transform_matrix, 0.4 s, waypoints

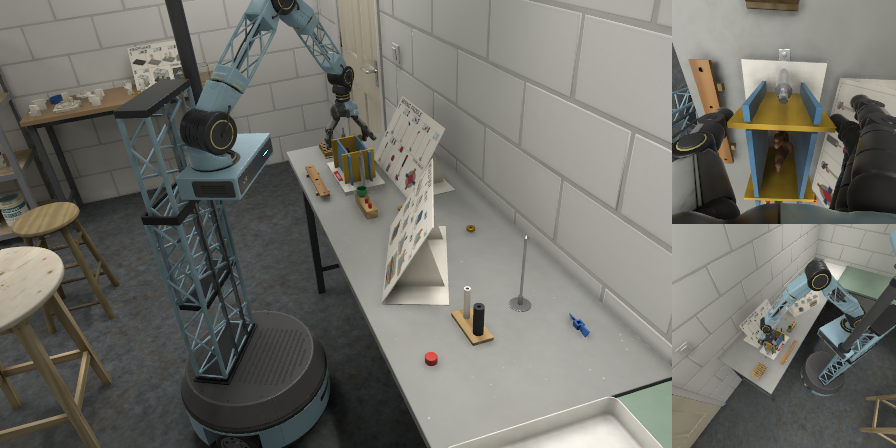R 365 603 136, 0 0 -100, 89 45 0, 133, tips 0 -81 176, 30 95 176, 0 75 179, -30 108 170. Base. Camera 855 -1483 1034, -23 82 -52, 97 21 -11
matrix: -0.446 0.895 -0.004 0.365 0.895 0.446 0.002 0.603 0.003 -0.003 -1.000 0.136; gripper: 0.133; thumb: 0.000 -0.081 0.176; index: 0.030 0.095 0.176; middle: 0.000 0.075 0.179; ring: -0.030 0.108 0.170
base: 0.000 0.000 0.000

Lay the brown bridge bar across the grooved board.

matrix: -0.446 0.895 -0.004 0.365 0.895 0.446 0.002 0.603 0.003 -0.003 -1.000 0.210; gripper: 0.148; thumb: 0.000 -0.085 0.176; index: 0.030 0.122 0.159; middle: 0.000 0.083 0.178; ring: -0.030 0.124 0.158
